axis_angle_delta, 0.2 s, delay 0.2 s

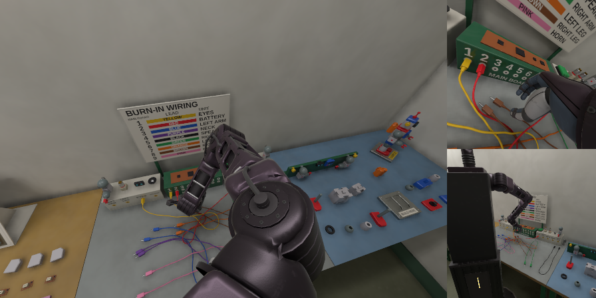R 385 -317 76, 10 4 -99, 31 -95 0, 26, tips 13 20 105, 20 59 105, 5 58 105, -8 33 56, -18 33 50. Base. Head -60 46. Camera 91 -73 794, 35 -60 -72, -87 -50 0

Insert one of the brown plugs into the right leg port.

position: 1.9 -0.2 -4.4; rotation: 0.04 0.02 -1.00 1.2; gripper: 2.6; thumb: 0.0 0.0 0.0; index: 0.0 0.0 0.0; little: 0.0 0.0 0.0
base: 0.0 0.0 0.0
head: 0.1 0.0
